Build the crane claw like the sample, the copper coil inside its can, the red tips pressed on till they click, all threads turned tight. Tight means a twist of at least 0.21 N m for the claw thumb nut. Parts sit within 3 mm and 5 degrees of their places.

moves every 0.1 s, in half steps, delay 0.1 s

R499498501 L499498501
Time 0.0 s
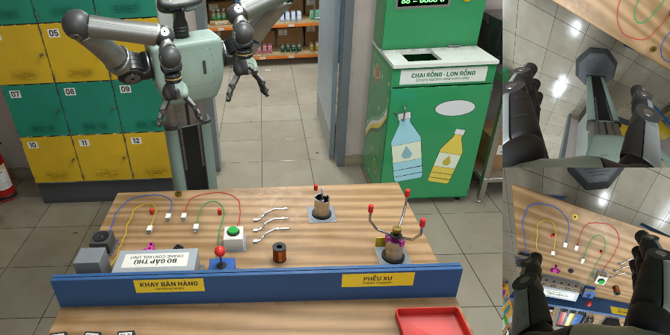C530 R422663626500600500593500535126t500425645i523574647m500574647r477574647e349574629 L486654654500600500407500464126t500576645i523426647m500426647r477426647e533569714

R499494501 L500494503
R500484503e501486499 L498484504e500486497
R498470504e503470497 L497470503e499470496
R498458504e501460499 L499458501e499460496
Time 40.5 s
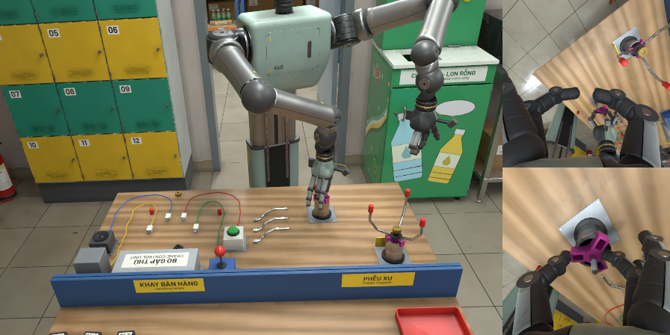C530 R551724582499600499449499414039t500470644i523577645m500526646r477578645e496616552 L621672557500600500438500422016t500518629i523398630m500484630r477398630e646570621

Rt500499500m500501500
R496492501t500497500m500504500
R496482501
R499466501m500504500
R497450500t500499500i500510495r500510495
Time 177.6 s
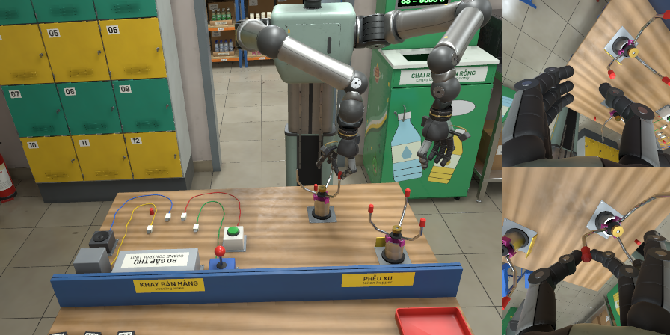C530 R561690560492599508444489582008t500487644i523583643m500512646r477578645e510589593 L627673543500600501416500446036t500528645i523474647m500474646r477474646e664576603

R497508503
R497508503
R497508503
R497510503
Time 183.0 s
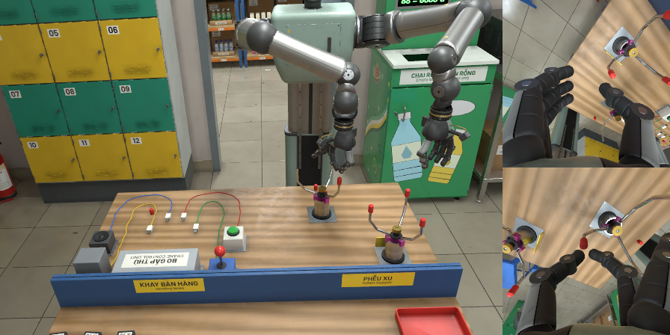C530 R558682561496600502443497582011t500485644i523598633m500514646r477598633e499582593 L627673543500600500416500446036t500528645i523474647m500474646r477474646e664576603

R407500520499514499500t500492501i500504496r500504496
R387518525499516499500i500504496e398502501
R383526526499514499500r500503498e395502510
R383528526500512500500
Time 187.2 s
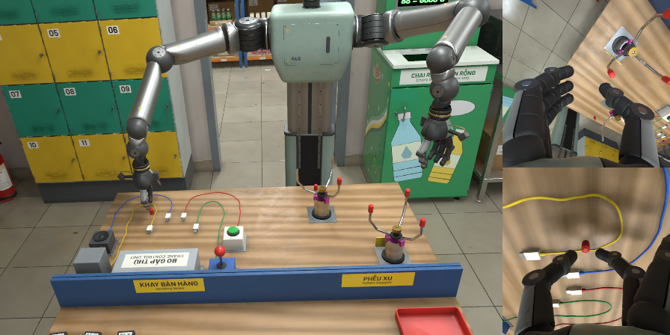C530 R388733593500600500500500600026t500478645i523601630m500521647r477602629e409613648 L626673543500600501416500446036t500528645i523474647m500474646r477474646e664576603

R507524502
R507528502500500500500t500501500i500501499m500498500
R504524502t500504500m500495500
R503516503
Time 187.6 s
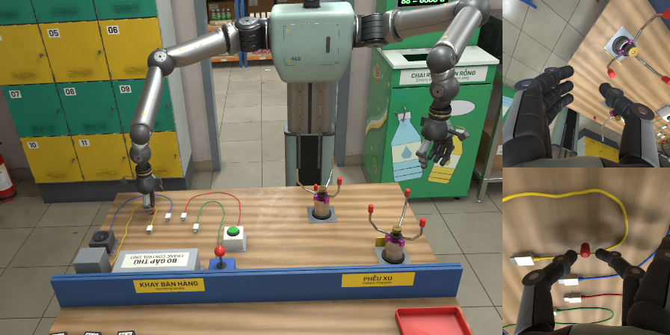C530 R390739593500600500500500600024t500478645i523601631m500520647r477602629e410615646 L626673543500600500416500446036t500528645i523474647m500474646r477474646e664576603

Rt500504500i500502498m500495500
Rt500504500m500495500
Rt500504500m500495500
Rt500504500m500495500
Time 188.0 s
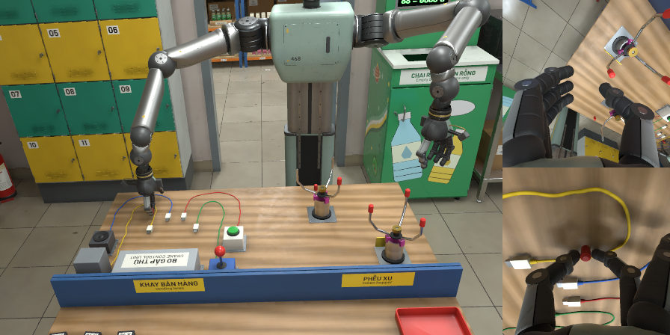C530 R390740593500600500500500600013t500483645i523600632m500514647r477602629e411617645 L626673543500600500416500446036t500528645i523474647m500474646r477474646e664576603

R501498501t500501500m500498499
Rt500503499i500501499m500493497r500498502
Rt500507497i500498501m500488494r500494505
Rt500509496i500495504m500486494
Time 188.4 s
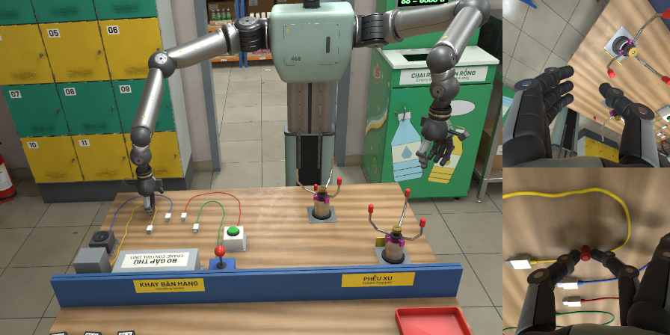C530 R390740593500600500500500600011t500484645i523598633m500512646r477600631e411617645 L626673543500600501416500446036t500528645i523474647m500474646r477474646e664576603

Ri500494505r500494505
Rt500509497i500495503m500487495r500494505
Rt500511496m500483493r500493505
R501490501t500517493i500499501m500474487r500493505
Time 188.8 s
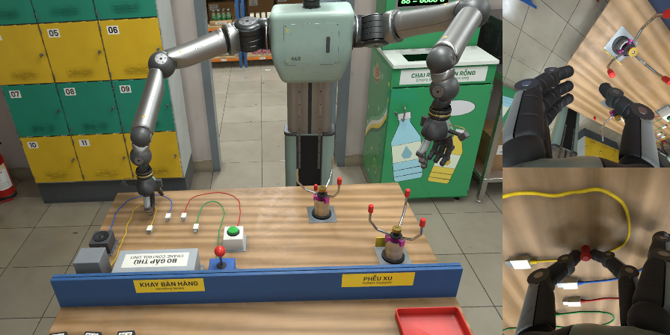C530 R390740593500600500500500600009t500485644i523590639m500512646r477593637e411617645 L626673543500600501416500446036t500528645i523474647m500474646r477474646e664576603

R504480502t500519491i500494503m500471484r500494504
R511462500t500519491i500493504r500494504
R523446498500498500500t500517492i500495503m500475487
R550444498500486497500t500511496i500494503m500483493r500496502e491466517
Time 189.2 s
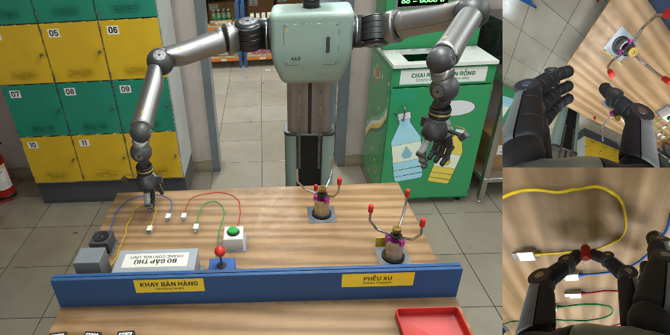C530 R392733592500600500499500600008t500486644i523585642m500511646r477586642e409613648 L626673543500600501416500446036t500528645i523474647m500474646r477474646e664576603

R578448496500472494500t500508497m500487495r500498501e492470512
R598454494500462494500i500496502e495478507
R607458492500458494500t500510496i500497501m500483493r500498501e500482497
R611458490499458496500t500509496i500497501m500485493e502484490
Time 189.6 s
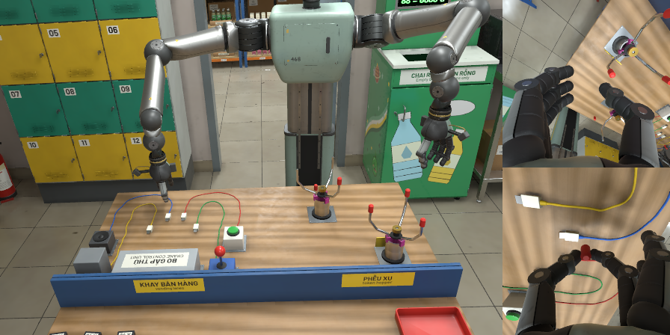C530 R412723591503600500473501596009t500485644i523580644m500512646r477584643e407607651 L626673543500600501416500446036t500528645i523474647m500474646r477474646e664577603

R612460492499462496500t500511496m500483492e505486485
R614460493499464496500t500508497m500486494r500498501e507490475
R612460492499466496500e511486465
R611460493499468496500
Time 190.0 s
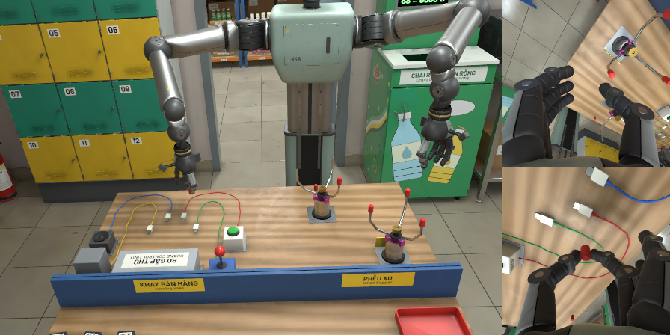C530 R437714589506600500447503585009t500485644i523577645m500512646r477581644e409604647 L626673543500600501416500446036t500528645i523474647m500474646r477474646e664577603

R611460493499470496500
R612460492497470497500
R611458493499470499500
R612458495499470499500e540482431
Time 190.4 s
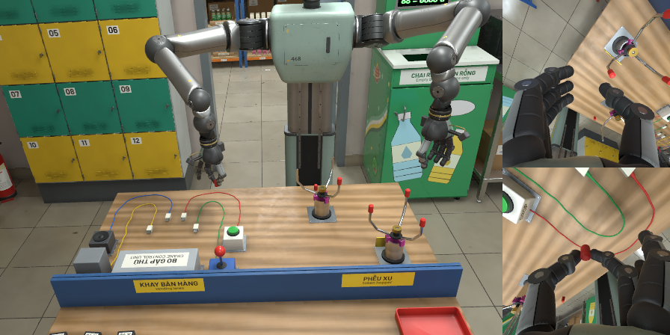C530 R461705587507600500429505570009t500485644i523577645m500512646r477581644e413601637 L626673543500600501416500446036t500528645i523474647m500474646r477474646e664577603

R614458493499470499500e544476427
R611458493497470500500e551474426
R609458495499470501500
R612454492499468501500
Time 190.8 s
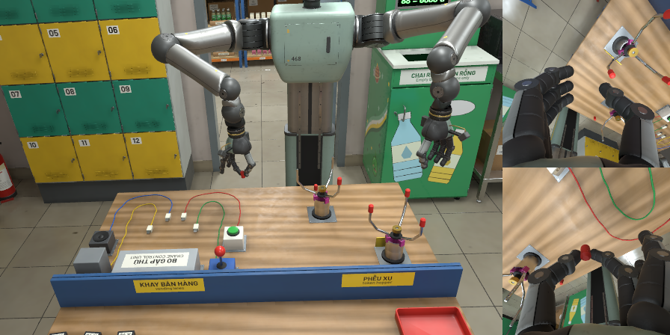C530 R486696585506600500414505551009t500485644i523577645m500512646r477581644e424595621 L626673543500600501416500446036t500528645i523474647m500474646r477474646e664576603

R612456495499466501500
R612456495499464501500
R609456495500462503500
R602462496498460504500e603452443
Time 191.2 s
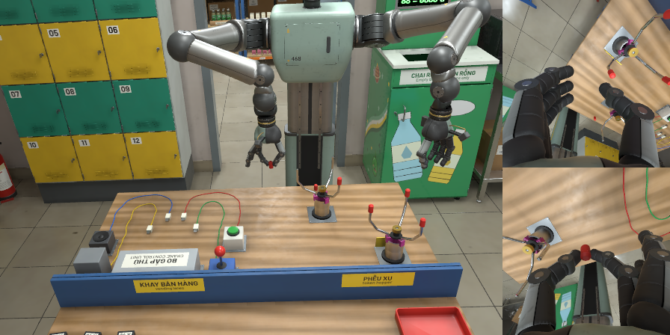C530 R510687583504600501404503526009t500485644i523577645m500512646r477581644e443590605 L627673543500600501416500446036t500528645i523474647m500474646r477474646e664576603

R595470497498458504500e609444454
R572490499498468504500e586470467
R550510501500482503500
R524520502
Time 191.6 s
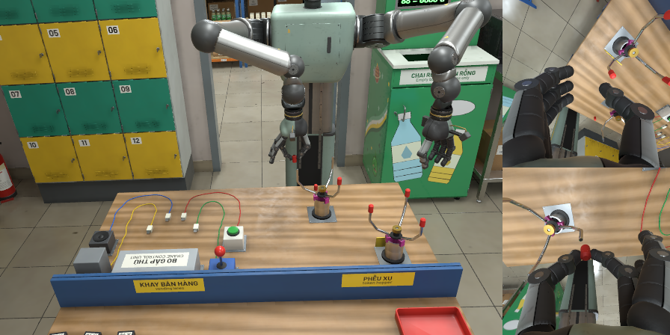C530 R527685582500600501400500503009t500485644i523577645m500512646r477581644e462583597 L627673543500600500416500446036t500528645i523474647m500474646r477474646e664576603

R501516501
R496508501
hold
hold
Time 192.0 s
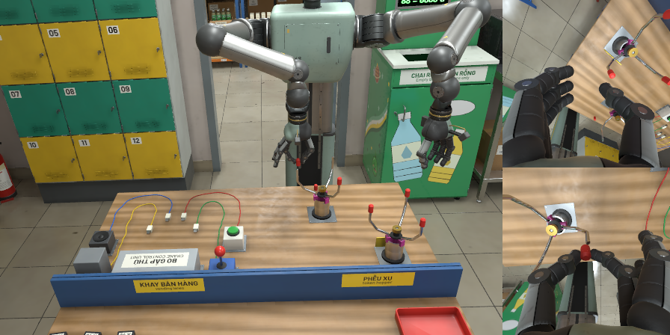C530 R528687582500600501400500502009t500485644i523577645m500512646r477581644e463585596 L626673543500600501416500446036t500528645i523474647m500474646r477474646e664576603

R500498503500498500500
hold
hold
hold
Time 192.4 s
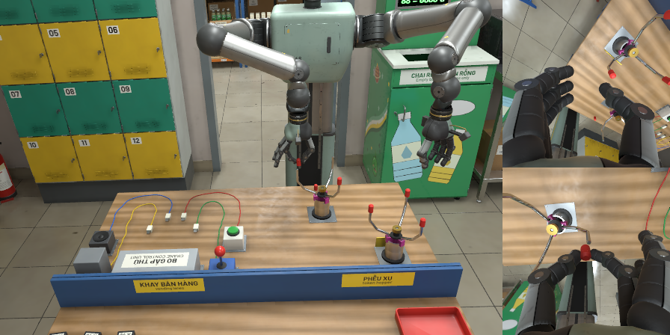C530 R528687582500600501400500501009t500485644i523577645m500512646r477581644e463584596 L627673543500600501416500446036t500528645i523474647m500474646r477474646e664577603

hold
R496498504
R494500505
hold
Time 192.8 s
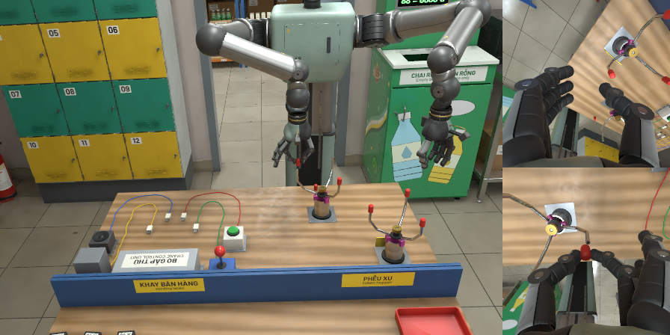C530 R528687582500600501400500501009t500485644i523577645m500512646r477581644e463584596 L627673543500600501416500446036t500528645i523474647m500474646r477474646e664577603

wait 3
R497500503
R496502501499500501500
R494506500
R496508501499500501500
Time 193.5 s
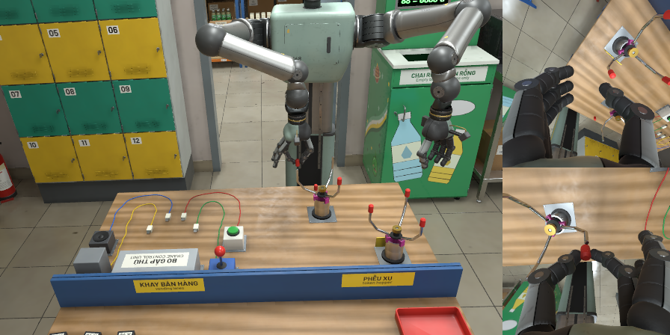C530 R527688582499600500400499501009t500485644i523577645m500512646r477581644e463585596 L627673543500600501416500446036t500528645i523474647m500474646r477474646e664577603

R496508501
R497508500497500500500
R497508500
R497508503
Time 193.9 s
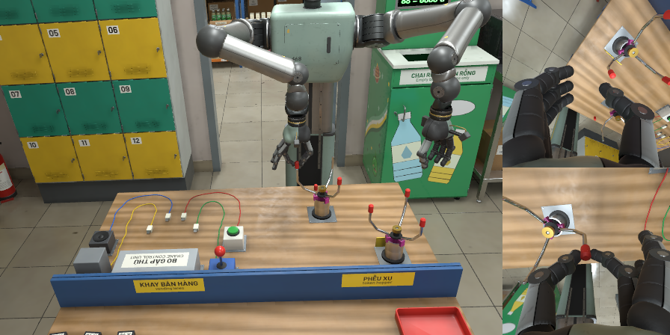C530 R527690581499600499400499501009t500485644i523577645m500512646r477581644e463586596 L627673543500600501416500446036t500528645i523474647m500474646r477474646e664577603

R498506504
R498508504
R497508503
R499508501
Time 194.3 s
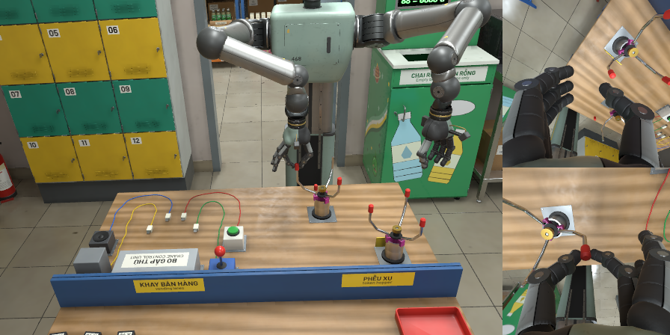C530 R527692581499600499400499501009t500485644i523577645m500512646r477581644e463587596 L627673543500600501416500446036t500528645i523474647m500474646r477474646e664576603

R500510503t500511496m500484493
R500512503t500513494m500481491
R499496501t500515493m500478489
hold
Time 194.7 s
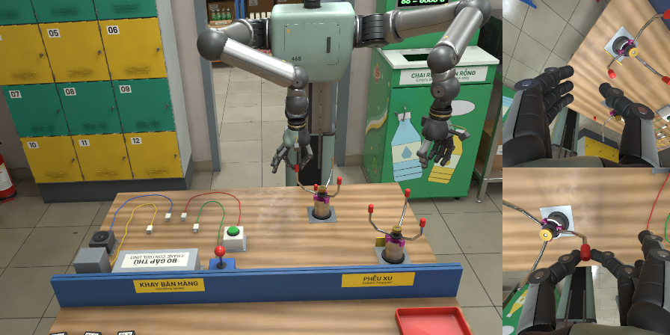C530 R527693581499600499400499501007t500486644i523577645m500511646r477581644e464588595 L627673543500600500416500446036t500528645i523474647m500474646r477474646e664577603

hold
Rt500514494
hold
hold
R497498503t500517492m500475487
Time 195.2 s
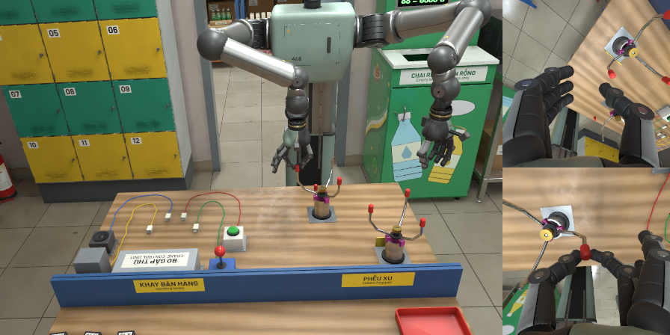C530 R527693581499600499400499501007t500486644i523577645m500511646r477581644e463588595 L627673543500600501416500446036t500528645i523474647m500474646r477474646e664576603

R497502503t500518491m500473485
R497506503m500474486
R500508503t500512495m500481491r500499500
R500508503t500509496i500499500m500484493
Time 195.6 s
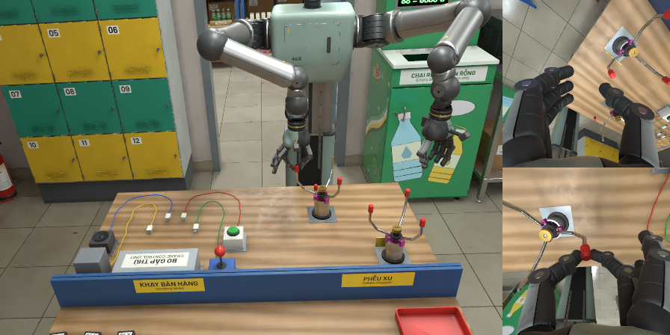C530 R527694581499600499400499502006t500487643i523577645m500511646r477581644e464589595 L627673543500600500416500446036t500528645i523474647m500474646r477474646e664576603

R500508503t500511496m500482492r500499500
Rt500513495i500501500m500479490r500498501
Rt500514494i500501500m500477488
Rt500516492m500474486
hold
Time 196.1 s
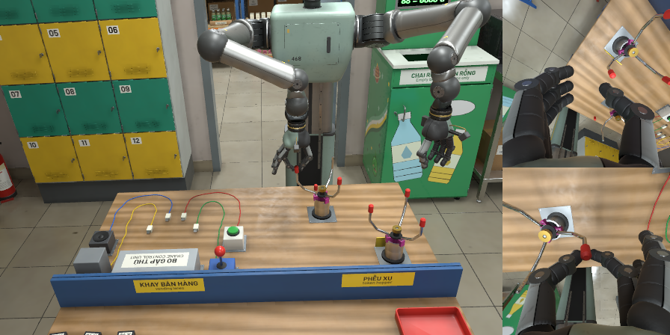C530 R527694581499600499400499502006t500487643i523578645m500511646r477578645e464589595 L627673543500600500416500446036t500528645i523474647m500474646r477474646e664577603

Rt500512495m500480491
R500502503t500504499m500493498
Rt500499500m500500501
Rt500499500m500501500
R500502503t500499500
Rt500499500m500500499
Rt500497500m500502499
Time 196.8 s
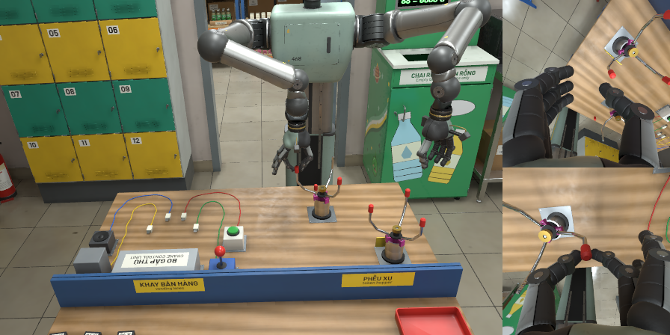C530 R527694581499600499400499502010t500485644i523578645m500513646r477578645e464589595 L627673543500600501416500446036t500528645i523474647m500474646r477474646e664577603

Rt500496500m500503499
R498496504
R498486504t500498500i500507497m500503500r500507496
R497474503t500500501i500525484m500501501r500525484
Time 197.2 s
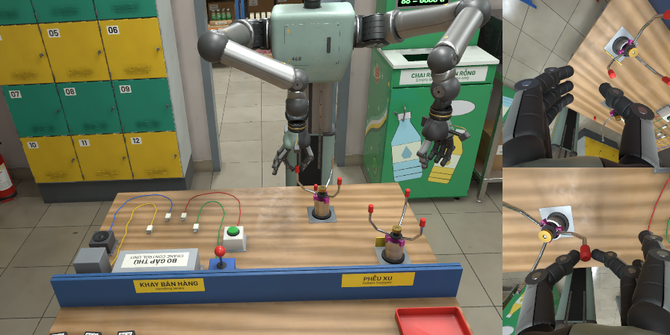C530 R527694581499600499400499501016t500482644i523578645m500515645r477578645e464588595 L627673543500600501416500446036t500528645i523474647m500474646r477474646e664577603

R494470500499502496500t500503501m500498501
R492470497499502493500
R493480498499500496500t500504500m500496500
R496492501t500505500m500496500
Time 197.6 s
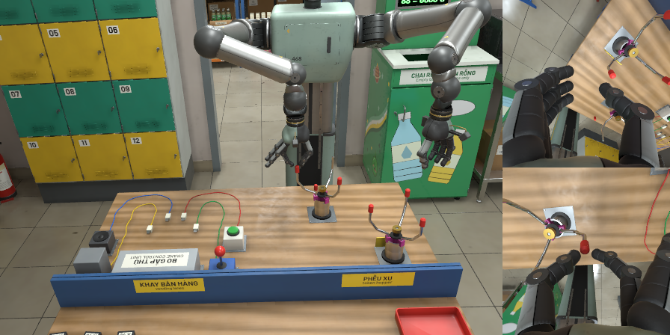C530 R526688581502600498400502502013t500484645i523601630m500514646r477602630e460586597 L627673543500600501416500446036t500528645i523474647m500474646r477474646e664576603

Rm500496500
R500500503t500504500m500496500
R500504503t500504500m500495500
R497508503t500504500m500495500
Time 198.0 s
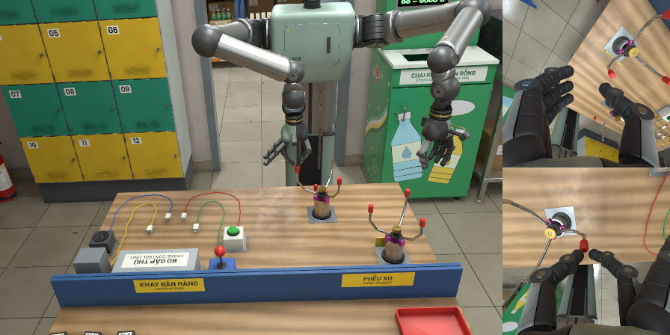C530 R526688581502600498400502502004t500488645i523602629m500510646r477602629e460586597 L627673543500600501416500446036t500528645i523474647m500474646r477474646e664577603

R497512503t500504500m500495500
R497514503t500504500
R500516503t500504498i500499501m500491496r500498501
R500520503i500498502r500497503
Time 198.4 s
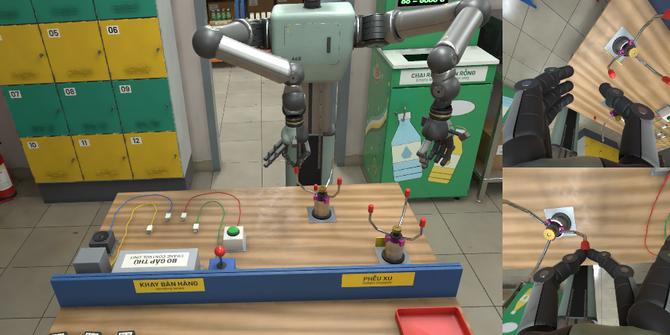C530 R526690581502600498400502502000t500492645i523602629m500508647r477602629e460587597 L627673543500600500416500446036t500528645i523474647m500474646r477474646e664576603

R499522501i500497503m500490495r500495504
R499522501m500490496r500495504
hold
hold
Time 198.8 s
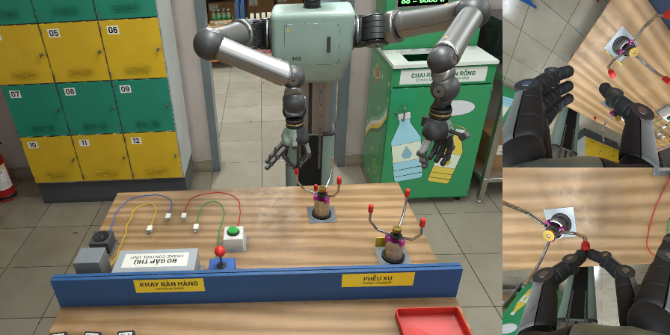C530 R526691581502600498400502502000t500492643i523600632m500508646r477597634e461588596 L627673543500600500416500446036t500528645i523474647m500474646r477474646e664577603

Ri500499501r500498501
hold
Rm500493498
R494508503t500501500m500498499r500501500
R494500503t500499500i500501499m500501500r500502499
R494492503
